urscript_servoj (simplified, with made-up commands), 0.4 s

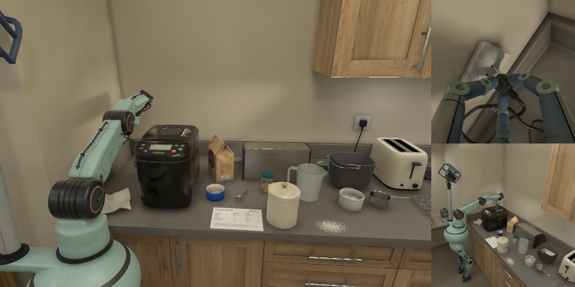R joints -1 59 28 39 82 87, 715 167 214, 10 62 -77, 4 -78 -62, 22, tips 0 -17 146, 18 6 145, -18 10 146. Torso joints 313. Base. Camera -664 -469 699, 93 7 -37, 7 -100 -1
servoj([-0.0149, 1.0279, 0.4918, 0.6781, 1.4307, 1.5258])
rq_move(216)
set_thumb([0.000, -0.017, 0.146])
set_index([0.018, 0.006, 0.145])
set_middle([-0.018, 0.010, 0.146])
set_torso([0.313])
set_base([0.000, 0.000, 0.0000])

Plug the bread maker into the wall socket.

servoj([-0.0231, 1.0251, 0.4951, 0.6761, 1.4247, 1.5314])
rq_move(242)
set_thumb([0.000, 0.004, 0.134])
set_index([-0.010, -0.006, 0.128])
set_middle([0.009, -0.005, 0.128])
